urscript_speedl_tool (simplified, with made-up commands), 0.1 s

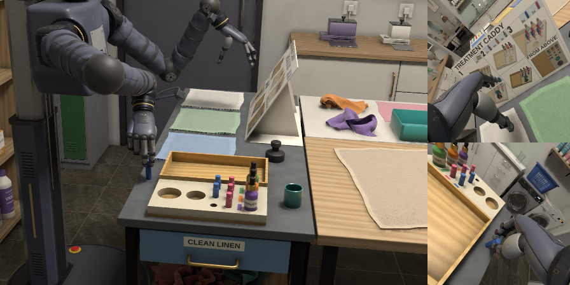R -158 633 1402, 1 100 -7, 7 -7 -100, 6, tips 15 35 124, 24 55 125, 6 57 125, -10 40 62, -21 40 56. L 98 489 1979, 0 100 0, -99 0 11, 96, tips 15 12 123, 21 -106 124, 4 -106 125, -13 -107 122, -28 -104 102. Base. Camera 689, 1 38 93, 100 -4 0

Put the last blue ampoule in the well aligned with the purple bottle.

right: speedl(in_tool([0.000, 0.000, 0.000, 0.00, 0.00, 0.00]), a=5)
right: rq_move(255)
right: set_thumb([0.000, 0.000, 0.000])
right: set_index([0.000, 0.000, 0.000])
right: set_middle([0.000, 0.000, 0.000])
right: set_ring([0.000, 0.000, -0.014])
right: set_little([-0.005, 0.001, -0.013])
left: speedl(in_tool([0.000, 0.000, 0.000, 0.00, 0.00, 0.00]), a=5)
left: rq_move(0)
left: set_thumb([0.000, 0.000, 0.000])
left: set_index([0.000, 0.000, 0.000])
left: set_middle([0.000, 0.000, 0.000])
left: set_ring([0.000, 0.000, 0.000])
left: set_little([0.000, 0.000, 0.000])
set_base([0.000, 0.000, 0.00])
